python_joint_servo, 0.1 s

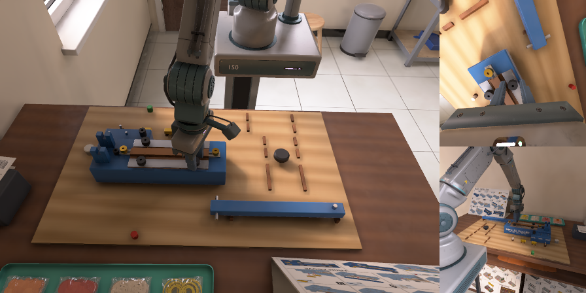R joints 24 40 8 97 -8 44 -80, 570 -169 98, 0 0 -100, 93 -38 0, 30. Torso joints 530. Base. Camera 978 -125 646, -63 2 -77, 0 100 3
arm.servo_j([0.423, 0.691, 0.141, 1.699, -0.131, 0.761, -1.403])
arm.gripper.move(0.030)
torso.move(0.530)
base.move(0.000, 0.000, 0.000)

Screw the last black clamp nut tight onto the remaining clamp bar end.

arm.servo_j([0.511, 0.703, 0.265, 1.700, -0.246, 0.772, -1.793])
base.move(0.000, 0.000, 0.001)
